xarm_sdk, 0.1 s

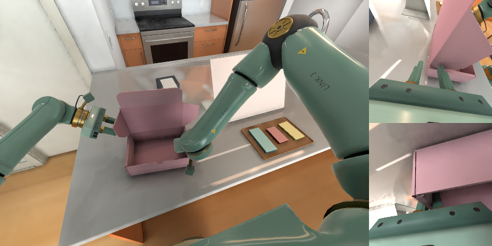R 441 -140 32, 56 -7 -83, 14 99 1, 9. L 540 90 104, -12 -81 -58, -99 14 1, 37. Base. Camera 125 -24 521, 65 -22 -73, -32 -95 0
right.set_servo_cartesian([441.3, -140.3, 31.6, 179.3, 34.1, 171.5])
right.set_gripper_position(72)
left.set_servo_cartesian([539.9, 90.1, 104.3, 179.1, -54.8, -97.5])
left.set_gripper_position(285)
base.move(0.0, 0.0, 0.0)

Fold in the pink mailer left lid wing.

right.set_servo_cartesian([442.5, -139.6, 28.1, 179.7, 34.9, 171.3])
right.set_gripper_position(50)
left.set_servo_cartesian([530.6, 63.0, 103.5, 179.8, -54.9, -98.0])
left.set_gripper_position(357)
base.move(0.0, -0.1, 0.0)
